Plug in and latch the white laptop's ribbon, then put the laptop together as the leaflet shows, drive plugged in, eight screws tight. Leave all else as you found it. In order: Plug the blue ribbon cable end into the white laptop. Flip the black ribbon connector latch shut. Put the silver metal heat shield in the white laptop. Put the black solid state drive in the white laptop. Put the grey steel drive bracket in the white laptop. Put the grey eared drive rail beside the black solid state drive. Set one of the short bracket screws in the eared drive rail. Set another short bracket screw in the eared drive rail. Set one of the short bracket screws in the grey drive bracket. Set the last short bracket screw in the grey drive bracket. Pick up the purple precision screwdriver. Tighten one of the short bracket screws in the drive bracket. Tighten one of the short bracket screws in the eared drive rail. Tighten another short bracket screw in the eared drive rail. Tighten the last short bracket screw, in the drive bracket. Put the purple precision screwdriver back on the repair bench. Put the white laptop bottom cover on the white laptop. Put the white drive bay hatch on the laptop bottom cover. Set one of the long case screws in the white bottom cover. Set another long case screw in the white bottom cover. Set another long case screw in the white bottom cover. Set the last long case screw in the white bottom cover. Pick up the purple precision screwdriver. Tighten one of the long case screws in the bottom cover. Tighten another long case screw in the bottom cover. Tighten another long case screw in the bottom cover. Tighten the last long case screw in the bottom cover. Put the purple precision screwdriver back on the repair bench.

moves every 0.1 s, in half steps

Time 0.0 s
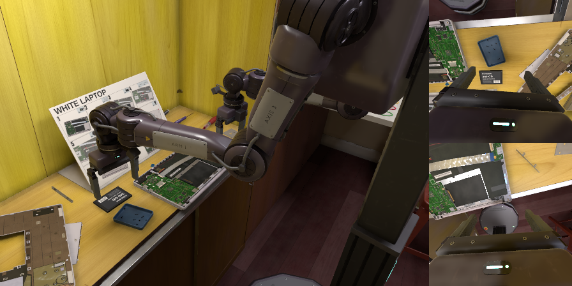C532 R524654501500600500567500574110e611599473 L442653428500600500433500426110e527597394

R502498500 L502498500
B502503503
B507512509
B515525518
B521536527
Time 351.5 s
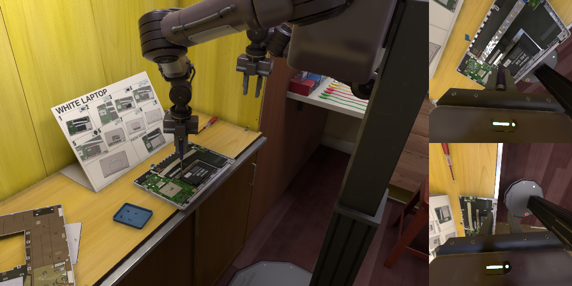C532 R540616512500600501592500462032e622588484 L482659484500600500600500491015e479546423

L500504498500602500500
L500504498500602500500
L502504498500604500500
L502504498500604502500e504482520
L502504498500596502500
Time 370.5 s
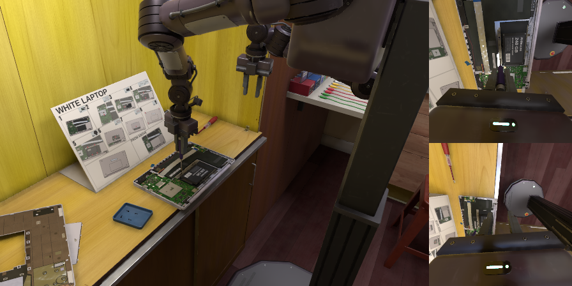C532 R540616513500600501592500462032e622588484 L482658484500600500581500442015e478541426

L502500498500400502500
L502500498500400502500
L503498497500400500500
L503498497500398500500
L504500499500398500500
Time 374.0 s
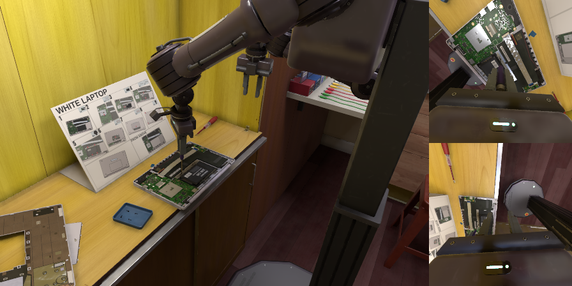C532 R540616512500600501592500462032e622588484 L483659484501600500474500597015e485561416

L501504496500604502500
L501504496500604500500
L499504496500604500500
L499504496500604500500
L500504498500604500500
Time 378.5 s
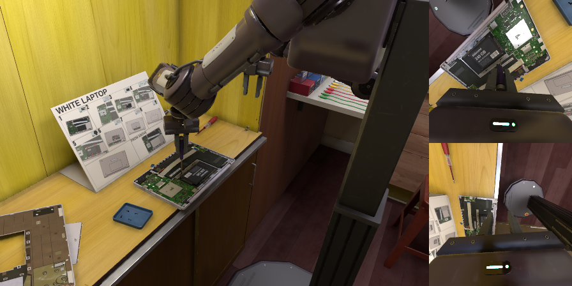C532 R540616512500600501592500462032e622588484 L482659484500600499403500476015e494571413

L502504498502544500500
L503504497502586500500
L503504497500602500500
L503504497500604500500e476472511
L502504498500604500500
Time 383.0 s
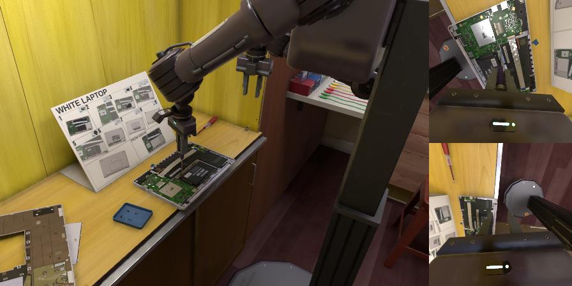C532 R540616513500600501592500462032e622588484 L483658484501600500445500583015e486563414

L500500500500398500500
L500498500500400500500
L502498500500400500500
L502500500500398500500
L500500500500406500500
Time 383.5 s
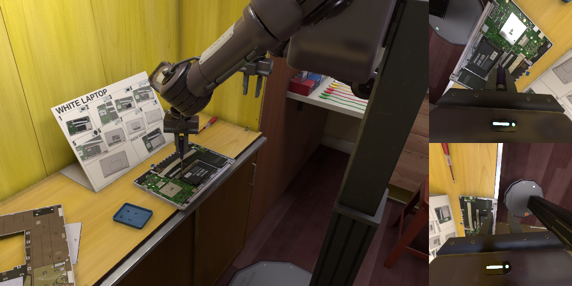C532 R540616513500600501592500462032e622588484 L482659485500600500400500493015e492570412

L500502498500442500500
L502504498
L502504500
hold
L502504498500500500500
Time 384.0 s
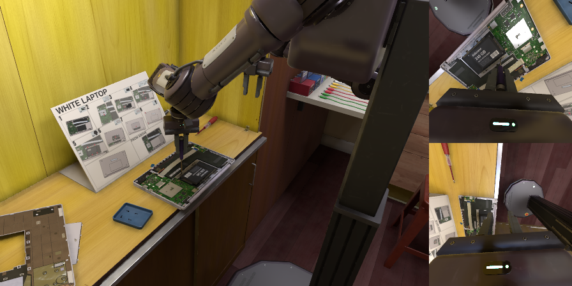C532 R540616512500600501592500462032e622588484 L482659484500600500403500476015e494571412

hold
hold
L503504497500544502500
L503504497500586502500
L502504498500602500500
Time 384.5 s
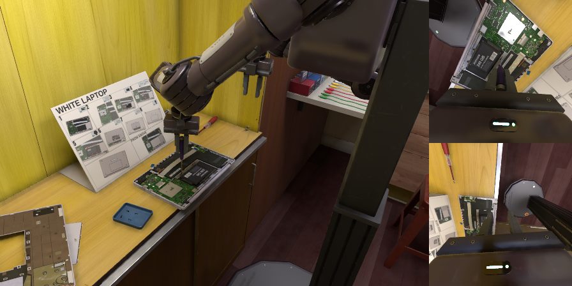C532 R540616512500600501592500462032e622588484 L482659484499600500400499506015e492570413

L502504498500604498500
L502504498500604500500e475472509
L503504495502604500500
L501504496502604500500
L502504498500604500500
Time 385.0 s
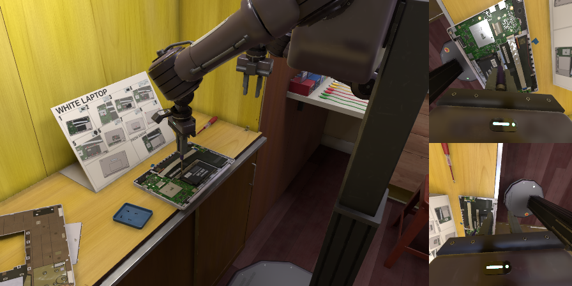C532 R540616512500600501592500462032e622588484 L483659484501600500448500585015e486563415

L502504498500604502500
L502504498500604502500
L501504496502604500500
L499504496502604500500
L502504498500604500500
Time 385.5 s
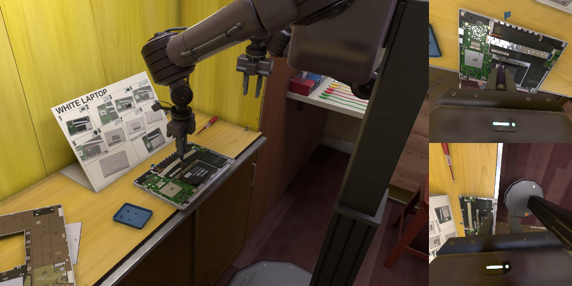C532 R540616512500600501592500462032e622588484 L482659484501600500548500588015e482556418

L502504498500604502500
L502504498500604502500
L500504498502604500500
L500504498502604500500
L500504498500604500500
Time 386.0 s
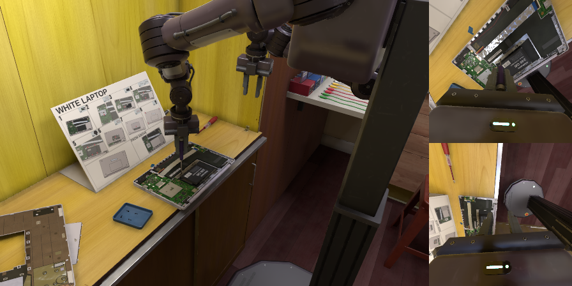C532 R540616512500600501592500462032e622588484 L482659484500600500599500511015e480549422

L500504500500604500500e498468527
L500504500500604500500
L500504500502604500500
L500504498502604500500
L502504498502604500500e501484514
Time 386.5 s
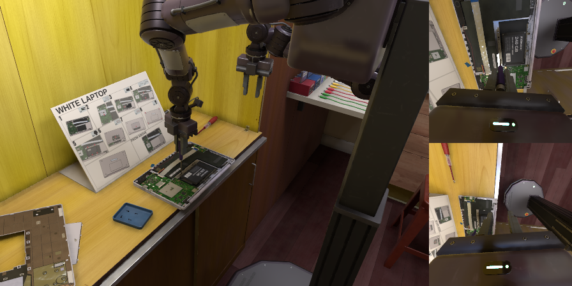C532 R540616512500600501592500462032e622588484 L482659484500600499566500425015e479540428

L502502500502598500500
L502498498500562500500
L502494498500516500500
L499494496500462500500
L501496496500420500500
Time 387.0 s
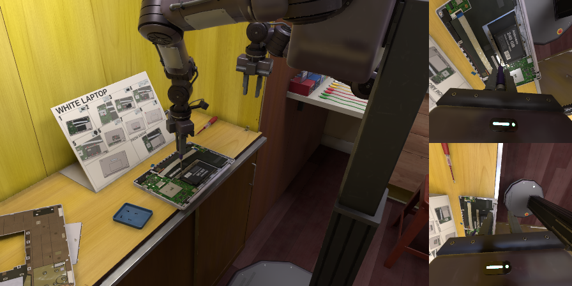C532 R540616513500600501592500462032e622588484 L482658484500600500555499416015e478538429

L503498495500404502500
L501498496500400502500
L502498498500400500500
L502500498500400500500
L503500497500400500500
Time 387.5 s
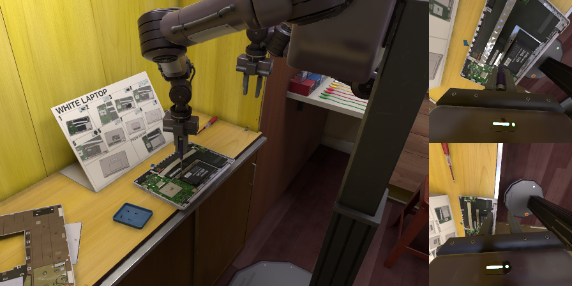C532 R540616513500600501592500462032e622588484 L482658484500600500600500496015e479546423

L503500497500398500500
L503500497500398502500
L503498497500400502500
L502498500500400500500
L502500502500400500500
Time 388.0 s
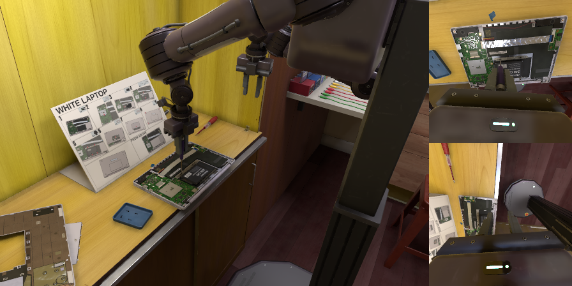C532 R540616512500600501592500462032e622588484 L482658484500600500561500579015e481554418

L504500499500400500500
L502498500500398500500
L502498500500398500500e511518496
L502500500500400502500
L502500500500400502500
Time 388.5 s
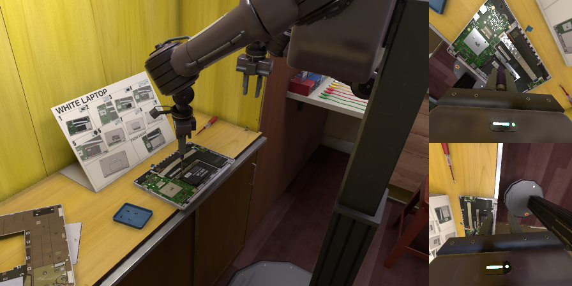C532 R540616513500600501592500462032e622588484 L483659484500600500471500596015e484560415

L502500500500398500500
L500498500500398500500
L500498500500400500500
L502498500500400500500
L502500500500400500500
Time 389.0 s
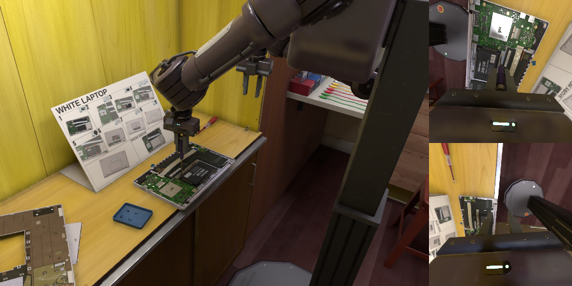C532 R540616513500600501592500462032e622588484 L482658484500600500405500530015e490567413

L500500500500398500500
L500500500500406500500
L500502498500442502500
L502504498500480502500
L502504500
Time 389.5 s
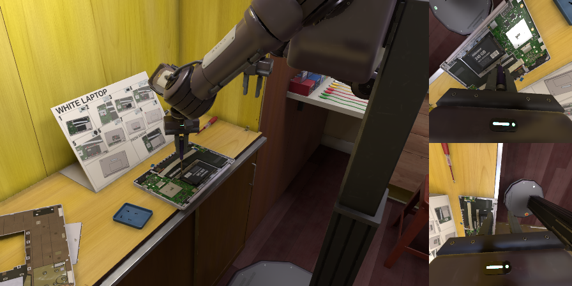C532 R540616512500600501592500462032e622588484 L482659484500600500403500476015e494572412

hold
hold
L502504498502544500500
L503504497502586500500
L503504497500602500500
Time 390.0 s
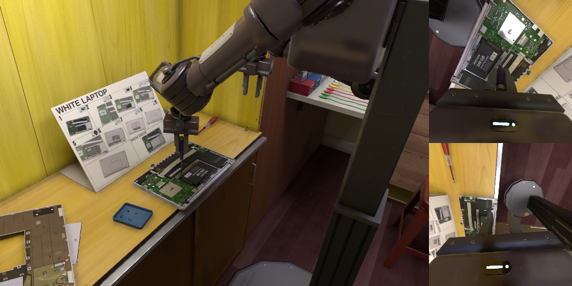C532 R540616512500600501592500462032e622588484 L482659484500600500401500516015e492570412

L503504497500604500500
L502504498500604500500
L503504497500604500500
L502504498500604500500
L501504496502604500500
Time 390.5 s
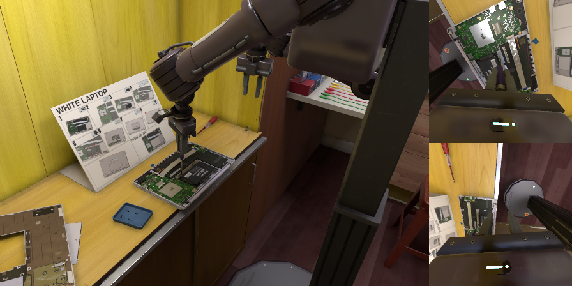C532 R540616512500600501592500462032e622588484 L483659484500600500456500590015e487563415

L501504496502604500500
L502504498500604500500e483470516
L502504498500604500500
L502504498500604500500
L502504498500604502500
